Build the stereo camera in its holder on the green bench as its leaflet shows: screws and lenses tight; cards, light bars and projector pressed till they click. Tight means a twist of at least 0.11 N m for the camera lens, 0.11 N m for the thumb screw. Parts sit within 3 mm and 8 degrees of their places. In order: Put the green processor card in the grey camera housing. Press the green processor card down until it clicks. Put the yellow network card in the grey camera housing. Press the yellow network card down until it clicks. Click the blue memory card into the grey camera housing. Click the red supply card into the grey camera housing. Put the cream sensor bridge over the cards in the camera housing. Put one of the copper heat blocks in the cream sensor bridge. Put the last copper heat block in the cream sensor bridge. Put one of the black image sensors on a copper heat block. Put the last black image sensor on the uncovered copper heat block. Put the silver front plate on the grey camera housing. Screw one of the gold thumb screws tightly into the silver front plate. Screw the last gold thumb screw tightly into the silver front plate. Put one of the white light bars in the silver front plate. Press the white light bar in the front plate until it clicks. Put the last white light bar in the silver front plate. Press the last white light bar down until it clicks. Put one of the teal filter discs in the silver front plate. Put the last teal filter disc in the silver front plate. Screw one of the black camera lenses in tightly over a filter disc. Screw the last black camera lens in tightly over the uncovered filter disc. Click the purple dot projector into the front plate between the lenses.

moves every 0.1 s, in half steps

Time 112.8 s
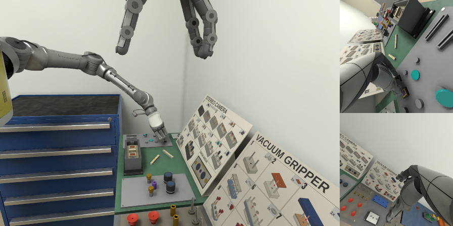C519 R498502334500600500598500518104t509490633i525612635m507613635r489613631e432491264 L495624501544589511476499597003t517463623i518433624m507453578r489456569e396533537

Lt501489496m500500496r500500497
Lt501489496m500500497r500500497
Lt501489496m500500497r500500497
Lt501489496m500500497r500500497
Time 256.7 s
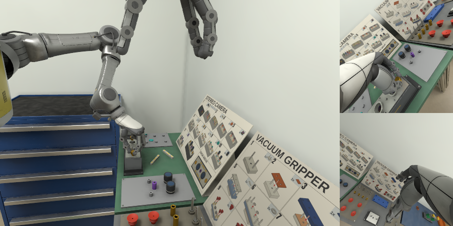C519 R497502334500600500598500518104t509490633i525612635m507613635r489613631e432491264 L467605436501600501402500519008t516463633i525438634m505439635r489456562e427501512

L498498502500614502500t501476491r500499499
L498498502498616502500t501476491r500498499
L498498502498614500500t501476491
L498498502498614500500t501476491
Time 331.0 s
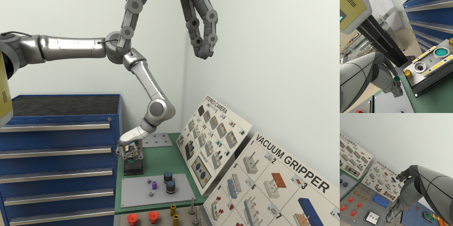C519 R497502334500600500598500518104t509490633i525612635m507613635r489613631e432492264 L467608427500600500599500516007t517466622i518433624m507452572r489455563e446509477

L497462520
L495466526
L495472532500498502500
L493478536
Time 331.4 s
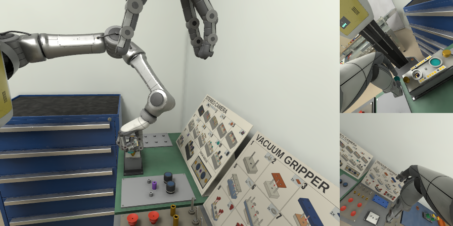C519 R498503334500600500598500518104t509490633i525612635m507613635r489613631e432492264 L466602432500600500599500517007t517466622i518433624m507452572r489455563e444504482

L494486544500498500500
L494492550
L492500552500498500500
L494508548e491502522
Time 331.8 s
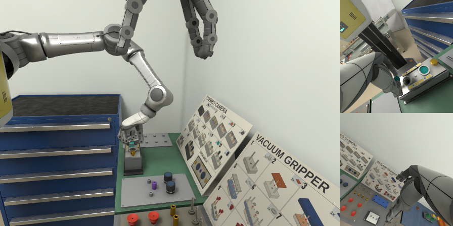C519 R497502334500600500598500518104t509490633i525612635m507613635r489613631e432492264 L465601442500600500598500518007t517466622i518433624m507452572r489455563e441502489

L495518536
L497524520
L496518510
L496508504
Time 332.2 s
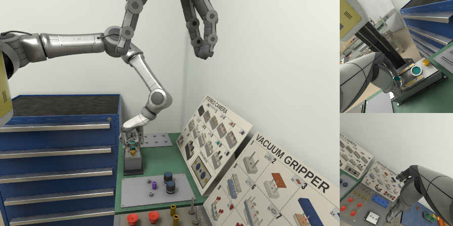C519 R498503334500600500598500518104t509490633i525612635m507613635r489613631e432491264 L465605446500600500598500519007t517466622i518433624m507452572r489455563e441504491

hold
hold
L498498500
hold
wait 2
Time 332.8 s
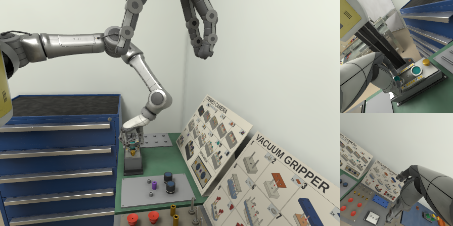C519 R498502334500600500598500518104t509490633i525612635m507613635r489613631e432491264 L465605446500600500598500518007t517466622i518433624m507452572r489455563e441504491

L498502502
L500506502498498500500
L500508502
L498508502
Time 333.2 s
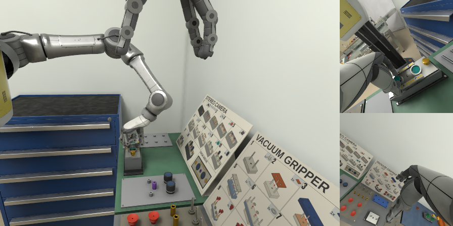C519 R498502334500600500598500518104t509490633i525612635m507613635r489613631e432491264 L465606446500600499598500519007t517466622i518433624m507452572r489455563e441505491

L498506500
L498504500
hold
hold
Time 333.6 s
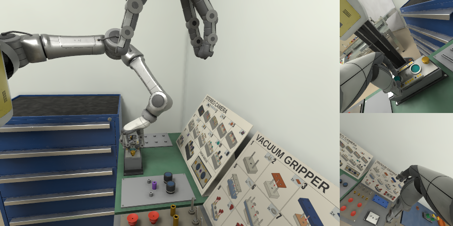C519 R498502334500600500598500518104t509490633i525612635m507613635r489613631e432491264 L466608446500600499598500519008t517467622i519434624m507452572r489455563e441506491

Lt501496499i500503499r500500501
Lt500499500i500501500r500500501
Lt500501500i500499500r500500499
Lr500500499
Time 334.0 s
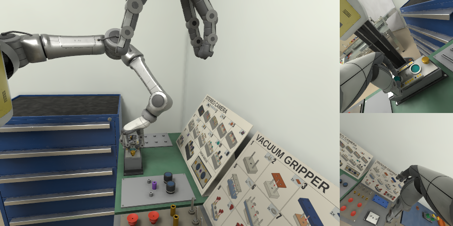C519 R498502334500600500598500518104t509490633i525612635m507613635r489613631e432491264 L466608446500600499598500519008t517467623i518433624m507452572r489455563e441506491

Lt500501500i500498500
Lt500502500
Lt499504500i499496500
Li499493500m500501502r500501503
Li499493500m500501505r500501505
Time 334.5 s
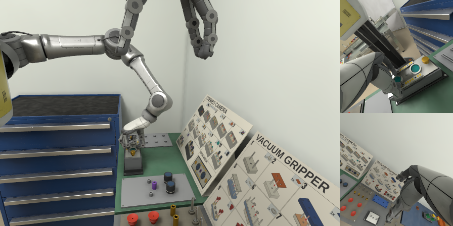C519 R498502334500600500598500518104t509490633i525612635m507613635r489613631e432491264 L466608446500600499598500519012t516470623i518430624m507452572r489455563e441506491

Li500497500m500500506r500501506
Lm500500505r500500504
Li500501500m500500503r500500503
hold
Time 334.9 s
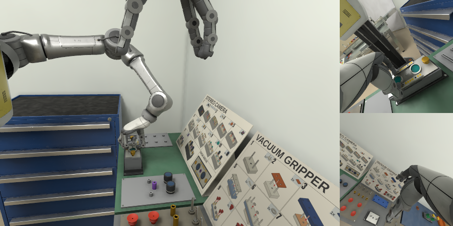C519 R498502334500600500598500518104t509490633i525612635m507613635r489613631e432491264 L466608446500600499598500519015t516471623i518426623m507453579r489456571e441506491

Lm500500501
hold
L496496502
L496480502
L498464502
L498470502
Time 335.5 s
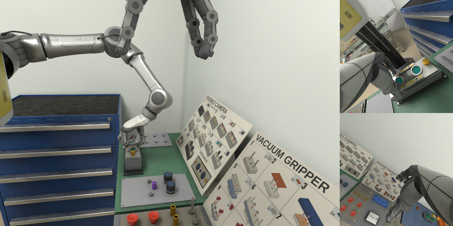C519 R498503334500600500598500518104t509490633i525612635m507613635r489613631e432491264 L466604446500600499598500519015t516471623i518427623m507453580r489456571e440503492

hold
hold
hold
hold
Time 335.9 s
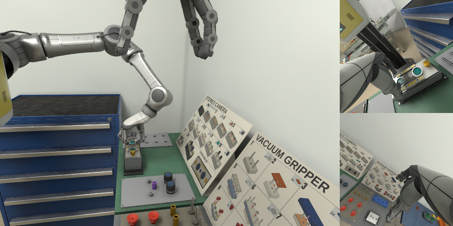C519 R498502334500600500598500518104t509490633i525612635m507613635r489613631e432491264 L466603446500600499598500519015t516471623i518427623m507453580r489456571e440503492

hold
Lt499503503i500496505m499500505
Lt497513510i501483512m499495524
Lt495527511i503471511m498471546
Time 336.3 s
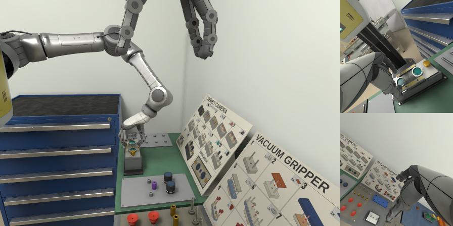C519 R497502334500600500598500518104t509490633i525612635m507613635r489613631e432491264 L466603446500600499598500519031t514480630i518414633m507451597r489456571e440503492

Lt494531506i507472505m499444546
Lt496524501i506480500m501448527
Lt498513499i505490499m503464507
Lm502484500
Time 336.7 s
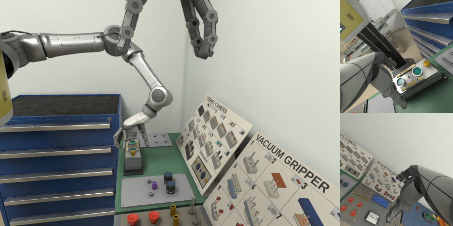C519 R498502334500600500598500518104t509490633i525612635m507613635r489613631e432491264 L466603446500600499598500519103t509509633i525387635m507392635r489456571e440503492

hold
L498496500500498500500t500497500i500501500m500503500
L506488494500486500500t501494500i500504500m500509500
L513480485500470500500t501491500i500507500m500511500
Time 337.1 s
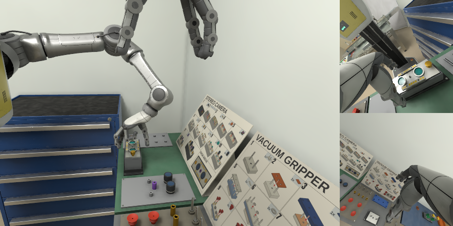C519 R498502334500600500598500518104t509490633i525612635m507613635r489613631e432491264 L466602445500600500597500523097t509506634i525393636m507393635r489456571e440502492

L521484475500454498500t502490500i500506499m500511500
L527494469500442498500t502490500i500505498m500510500
L529500469500436500500t502490500i500505499m500511500e496512510
L527502471498436500500t502490501i500507500m500511501
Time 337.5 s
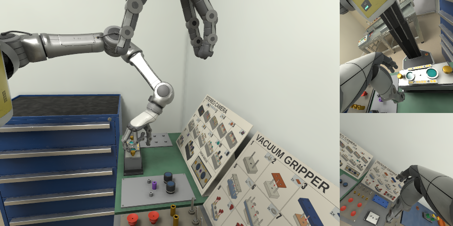C519 R498502334500600500598500518104t509490633i525612635m507613635r489613631e432491264 L473600439500600501577500564070t512492634i525402635m507409635r489456571e439503495

L527502473498436498500t502489500i500509500m500511500
L525504473498434498500t502489500i500511500m500505500
L523504473498434498500t501492500i500511500m500505500
L523504475498436498500t500498500i500510500m500504500
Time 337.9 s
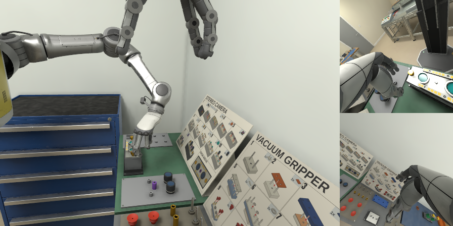C519 R498502334500600500598500518104t509490633i525612635m507613635r489613631e432491264 L479601432500600500539500592047t514480634i525415635m507418636r489456571e437504499

L523504475500436498500t500498500i500505500
L523504475500434498500t500501500i500501500
L521504475498436498500t500495499i500502499m500503499r500500499
L521504475498436498500t500499500i500502500m500501500r500500501
